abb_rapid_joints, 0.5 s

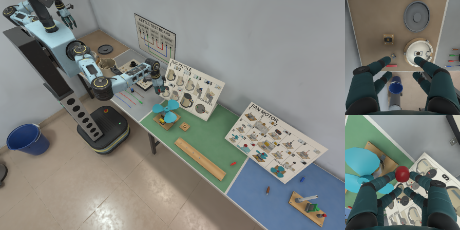R joints 92 111 -97 111 79 -77 -42, 332 -563 170, 14 -14 -98, 73 68 1, 25, tips 19 -20 131, 19 21 131, -19 10 128, -19 -9 128. L joints 98 111 -80 134 -79 100 -65, 293 399 272, 7 -5 -100, 2 -100 5, 46, tips 19 31 131, 19 -31 131, -19 -31 131, -19 31 131. Torso joints 688. Base. Camera -211 -1108 1020, 43 35 -83, 65 -76 2
T_ROB_R: MoveAbsJ [92.3,111.3,-97.0,110.8,79.1,-77.4,-41.7], vmax, fine, tool0;
T_ROB_R: g_MoveTo 24.6;
T_ROB_R: Set_thumb [18.5,-20.2,130.7];
T_ROB_R: Set_index [18.6,20.6,131.0];
T_ROB_R: Set_middle [-18.6,10.1,128.0];
T_ROB_R: Set_ring [-18.6,-9.3,127.8];
T_ROB_L: MoveAbsJ [97.8,111.3,-80.0,133.5,-78.7,99.6,-65.4], vmax, fine, tool0;
T_ROB_L: g_MoveTo 46.1;
T_ROB_L: Set_thumb [18.7,30.9,131.4];
T_ROB_L: Set_index [18.6,-31.3,131.1];
T_ROB_L: Set_middle [-18.6,-30.9,131.2];
T_ROB_L: Set_ring [-18.6,30.7,130.7];
Set_torso [688.1];
Set_base [0.0,0.0,0.0];

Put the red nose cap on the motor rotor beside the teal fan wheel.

T_ROB_R: MoveAbsJ [94.3,112.4,-98.2,88.9,81.5,-76.1,-52.8], vmax, fine, tool0;
T_ROB_R: g_MoveTo 9.7;
T_ROB_R: Set_thumb [18.5,-13.8,128.9];
T_ROB_R: Set_index [18.6,11.1,127.8];
T_ROB_R: Set_middle [-18.6,10.3,127.6];
T_ROB_R: Set_ring [-18.6,-9.4,127.6];
T_ROB_L: MoveAbsJ [97.6,111.4,-80.3,133.7,-79.0,99.3,-65.5], vmax, fine, tool0;
T_ROB_L: g_MoveTo 46.3;
T_ROB_L: Set_index [18.6,-31.1,131.0];
T_ROB_L: Set_middle [-18.6,-31.2,131.2];
T_ROB_L: Set_ring [-18.6,30.9,130.7];
Set_torso [689.8];
Set_base [0.1,0.1,0.0];
